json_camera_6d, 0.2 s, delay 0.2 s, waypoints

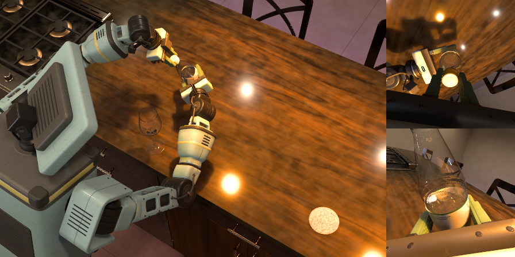R -8 -211 2042, -21 -71 67, 82 -50 -28, 59. L -73 -249 1930, 50 37 78, 14 -93 35, 30. Camera 2600, -6 -57 -82
{"right": {"position": [-0.008, -0.211, 2.042], "rotation": [-0.533, -0.493, -0.687, 0.820, -0.502, -0.276], "gripper": 0.059}, "left": {"position": [-0.073, -0.249, 1.930], "rotation": [-0.856, 0.069, 0.512, 0.137, -0.925, 0.354], "gripper": 0.030}}

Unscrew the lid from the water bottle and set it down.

{"right": {"position": [-0.011, -0.211, 2.042], "rotation": [-0.537, -0.489, -0.687, 0.817, -0.504, -0.280], "gripper": 0.054}, "left": {"position": [-0.072, -0.251, 1.929], "rotation": [-0.673, 0.733, 0.097, -0.538, -0.576, 0.616], "gripper": 0.024}}
